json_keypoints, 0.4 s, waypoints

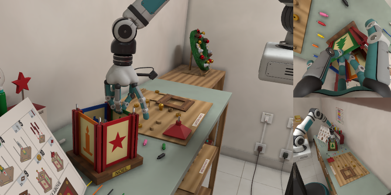R 553 339 175, 0 2 -100, 39 92 2, 0, tips 0 -7 145, 89 -29 145, 5 7 146, -6 7 146, -97 -32 142. Base. Camera 155 1086 526, 36 -87 -34, -91 -40 6
{"arm": {"points": [553.3, 336.5, 295.4, 548.8, 329.5, 175.3, 556.8, 348.3, 175.6], "thumb": [0.0, -6.6, 144.9], "index": [89.0, -28.6, 145.1], "middle": [5.5, 7.0, 146.1], "ring": [-5.7, 7.2, 146.2], "little": [-97.3, -31.9, 141.7]}, "base": [0.0, 0.0, 0.000]}

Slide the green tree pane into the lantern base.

{"arm": {"points": [552.5, 336.3, 293.8, 549.0, 329.5, 173.6, 556.8, 347.9, 174.0], "thumb": [0.0, -7.8, 145.0], "index": [89.1, -28.5, 145.0], "middle": [5.6, 8.2, 146.2], "ring": [-5.7, 8.3, 146.3], "little": [-98.4, -32.0, 141.6]}, "base": [0.0, -0.2, 0.000]}
